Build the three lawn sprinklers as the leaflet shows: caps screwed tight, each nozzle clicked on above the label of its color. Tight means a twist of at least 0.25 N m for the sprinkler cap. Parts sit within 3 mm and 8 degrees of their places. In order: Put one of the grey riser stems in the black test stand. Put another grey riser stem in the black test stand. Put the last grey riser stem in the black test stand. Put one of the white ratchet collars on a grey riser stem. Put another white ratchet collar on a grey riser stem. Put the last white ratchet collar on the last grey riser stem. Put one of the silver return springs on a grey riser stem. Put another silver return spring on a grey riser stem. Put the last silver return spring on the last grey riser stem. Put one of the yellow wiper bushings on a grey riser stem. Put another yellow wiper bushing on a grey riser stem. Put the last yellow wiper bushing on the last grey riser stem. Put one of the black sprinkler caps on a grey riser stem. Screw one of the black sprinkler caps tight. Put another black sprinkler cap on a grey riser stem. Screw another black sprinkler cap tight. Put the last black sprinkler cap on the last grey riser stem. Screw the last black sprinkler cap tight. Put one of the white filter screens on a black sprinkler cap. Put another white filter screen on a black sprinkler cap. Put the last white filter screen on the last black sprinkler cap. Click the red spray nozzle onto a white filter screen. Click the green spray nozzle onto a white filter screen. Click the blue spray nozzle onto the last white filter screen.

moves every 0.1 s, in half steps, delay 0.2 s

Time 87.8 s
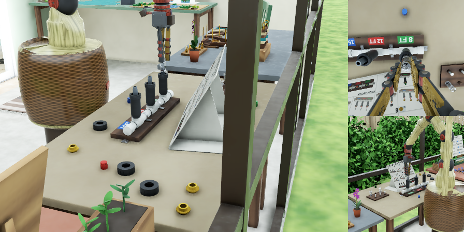C523 R488607655499600500536500593023e422464689

R498528499
R500532500
R498534499
R497532501
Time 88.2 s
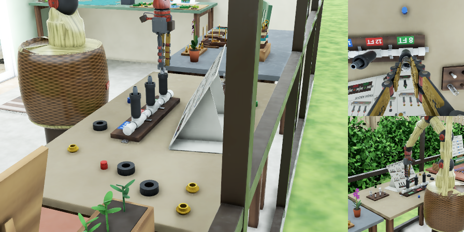C523 R488613655499600500536500593023e425467687

R497524501
R497516501
R497508501
hold
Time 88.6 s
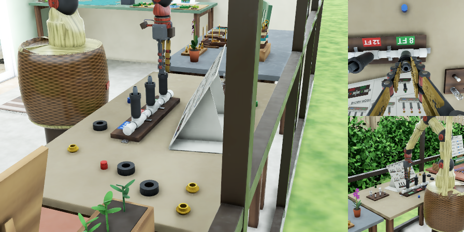C523 R488618655499600500536500593023e428469685

hold
R497500501500500500515
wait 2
R500502500
hold
